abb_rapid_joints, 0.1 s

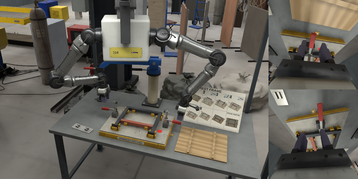R joints 15 45 -122 133 -12 -82 42, -26 -165 218, 3 10 -99, -95 31 0, 42. L joints 40 73 -122 114 20 -31 -26, 123 388 160, -4 -13 -99, 95 -32 0, 41. Torso joints 641. Base. Camera 1615 62 1157, -89 0 -46, -1 100 0
T_ROB_R: MoveAbsJ [15.5,44.5,-122.4,132.7,-11.9,-82.0,41.9], vmax, fine, tool0;
T_ROB_R: g_MoveTo 42.1;
T_ROB_L: MoveAbsJ [39.7,73.3,-121.5,114.0,20.0,-30.8,-25.8], vmax, fine, tool0;
T_ROB_L: g_MoveTo 40.9;
Set_torso [641.4];
Set_base [0.0,0.0,0.0];

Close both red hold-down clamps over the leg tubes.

T_ROB_R: MoveAbsJ [12.3,45.6,-124.8,126.7,-18.3,-76.0,45.5], vmax, fine, tool0;
T_ROB_L: MoveAbsJ [39.5,73.2,-121.5,113.8,19.9,-30.7,-25.7], vmax, fine, tool0;
